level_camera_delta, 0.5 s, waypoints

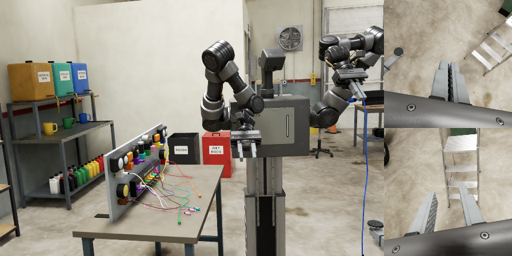R 177 311 1129, -6 47 -88, -100 0 7, 33. L 595 130 1196, 13 71 -69, -98 0 -19, 3. Base. Camera 1584, -1 17 98, 100 5 0

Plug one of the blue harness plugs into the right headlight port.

R500500499 L500500499500500500501 B488500501
